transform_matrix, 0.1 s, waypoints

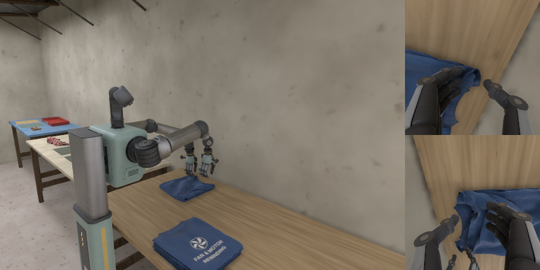R 660 -68 117, 3 0 -100, -100 -2 -3, 50, tips 0 -34 145, 23 34 146, 0 33 147, -23 33 146. L 719 151 48, 15 -1 -99, 97 21 15, 41, tips 0 30 145, 23 -28 147, 0 -28 146, -23 -28 147. Base. Camera -540 -1180 804, 69 68 -24, 70 -71 1
right matrix: 0.017 -0.999 0.030 0.660 -1.000 -0.017 -0.004 -0.068 0.005 -0.030 -1.000 0.117; gripper: 0.050; thumb: 0.000 -0.034 0.145; index: 0.023 0.034 0.146; middle: 0.000 0.033 0.147; ring: -0.023 0.033 0.146
left matrix: -0.205 0.967 0.154 0.719 0.978 0.209 -0.014 0.151 -0.046 0.148 -0.988 0.048; gripper: 0.041; thumb: 0.000 0.030 0.145; index: 0.023 -0.028 0.147; middle: 0.000 -0.028 0.146; ring: -0.023 -0.028 0.147
base: 0.000 0.000 0.000

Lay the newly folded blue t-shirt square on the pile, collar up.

right matrix: 0.017 -0.999 0.030 0.660 -1.000 -0.017 -0.005 -0.068 0.005 -0.030 -1.000 0.117; thumb: 0.000 -0.035 0.145
left matrix: -0.181 0.973 0.140 0.720 0.983 0.185 -0.014 0.152 -0.039 0.135 -0.990 0.048; gripper: 0.043; thumb: 0.000 0.031 0.145; index: 0.023 -0.029 0.147; middle: 0.000 -0.029 0.147; ring: -0.023 -0.029 0.147
base: 0.000 0.001 0.000
